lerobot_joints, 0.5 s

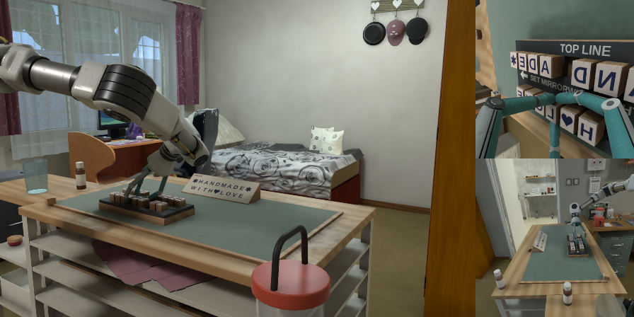R joints 103 127 -128 98 -54 59 -65, 263 -509 60, 46 51 -73, -80 -11 -58, 20, tips 0 -6 199, 6 4 200, -31 18 202. Torso joints 524. Base. Camera -1010 -601 398, 97 -18 -17, -19 -98 0
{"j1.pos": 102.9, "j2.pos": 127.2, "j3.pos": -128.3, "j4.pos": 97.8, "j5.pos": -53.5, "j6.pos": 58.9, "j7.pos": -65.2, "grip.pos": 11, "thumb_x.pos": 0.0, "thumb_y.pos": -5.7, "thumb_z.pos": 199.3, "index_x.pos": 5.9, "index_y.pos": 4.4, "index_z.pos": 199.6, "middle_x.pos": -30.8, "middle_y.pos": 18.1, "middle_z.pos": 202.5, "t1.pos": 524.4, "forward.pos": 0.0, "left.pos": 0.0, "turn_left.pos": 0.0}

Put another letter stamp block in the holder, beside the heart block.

{"j1.pos": 103.2, "j2.pos": 126.8, "j3.pos": -128.7, "j4.pos": 97.4, "j5.pos": -53.4, "j6.pos": 58.6, "j7.pos": -65.3, "grip.pos": 3, "thumb_x.pos": 0.0, "thumb_y.pos": -3.8, "thumb_z.pos": 199.6, "index_x.pos": 4.4, "index_y.pos": 5.0, "index_z.pos": 199.3, "middle_x.pos": -28.2, "middle_y.pos": 16.2, "middle_z.pos": 201.8, "t1.pos": 524.3, "forward.pos": 0.0, "left.pos": 0.1, "turn_left.pos": 0.0}
